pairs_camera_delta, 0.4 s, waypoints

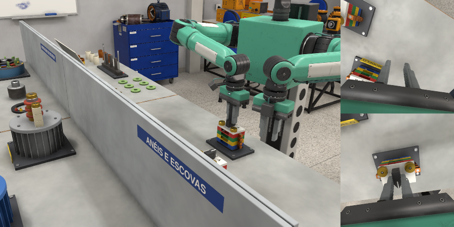R 231 21 1192, 0 92 40, -53 -34 78, 17. L 307 66 992, -1 91 41, 74 28 -62, 30. Base. Camera 622, 1 -91 -40

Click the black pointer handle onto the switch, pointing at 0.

R: position x=+0 y=+10 z=+6 rotation rx=+0.0 ry=+0.0 rz=-0.1 grip=-17 | L: position x=+0 y=+0 z=+0 | base forward=+0 left=+0 turn_left=+0.0
